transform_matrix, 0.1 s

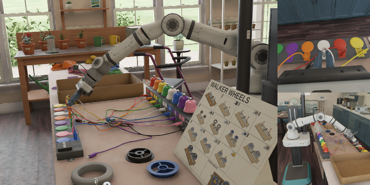R 264 826 874, -4 70 -71, 100 5 0, 10. Base. Camera -1252 827 1302, 95 -20 -26, -22 -97 -4
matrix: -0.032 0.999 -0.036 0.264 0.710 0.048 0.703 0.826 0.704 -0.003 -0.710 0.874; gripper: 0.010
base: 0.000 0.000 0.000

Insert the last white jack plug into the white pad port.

matrix: -0.031 0.999 -0.036 0.264 0.710 0.047 0.703 0.826 0.704 -0.003 -0.711 0.863; gripper: 0.000
